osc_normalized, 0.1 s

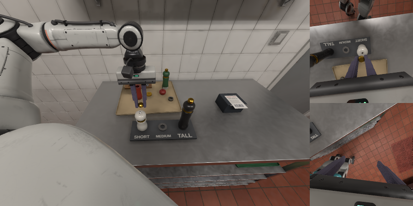R 396 -351 324, 0 0 -100, 0 -100 0, 128. L 371 295 184, 0 0 -100, -63 77 0, 24. Base. Head 36 43. Camera 137 49 504, 59 43 -68, 59 -81 0

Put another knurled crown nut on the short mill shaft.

[0.000, 0.000, 0.000, 0.000, 0.000, 0.000, -1.00, -0.019, -0.006, -0.004, 0.000, 0.000, 0.000, 1.00, 0.000, 0.000, 0.000, 0.000, 0.000]
